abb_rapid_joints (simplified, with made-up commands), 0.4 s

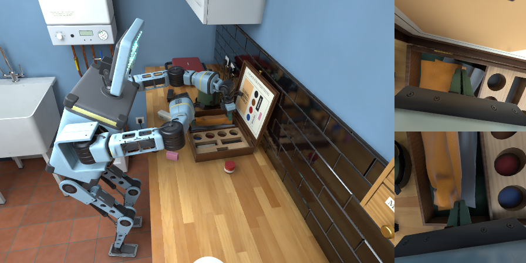R joints 125 -2 -94 88 -100 68 -101, 485 160 52, 28 32 -91, 28 -93 -24, 2. L joints 124 20 -97 52 -90 82 -136, 704 210 56, 20 4 -98, 20 -98 0, 2. Torso joints 396. Base. Camera 457 -986 885, 4 79 -62, 100 -2 3
T_ROB_R: MoveAbsJ [124.6,-1.6,-93.6,88.4,-100.0,68.0,-100.7], v10, fine, tool0;
T_ROB_R: g_MoveTo 2.3;
T_ROB_L: MoveAbsJ [124.4,20.1,-96.5,52.3,-90.4,82.1,-136.3], v10, fine, tool0;
T_ROB_L: g_MoveTo 2.3;
Set_torso [396.5];
Set_base [0.0,0.0,0.0];

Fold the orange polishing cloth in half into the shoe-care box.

T_ROB_R: MoveAbsJ [125.2,-2.6,-96.3,88.0,-100.7,71.3,-99.1], v80, fine, tool0;
T_ROB_R: g_MoveTo 13.3;
T_ROB_L: MoveAbsJ [122.7,17.3,-96.7,50.0,-91.0,80.6,-135.7], v80, fine, tool0;
T_ROB_L: g_MoveTo 13.3;
Set_base [0.0,0.1,0.0];
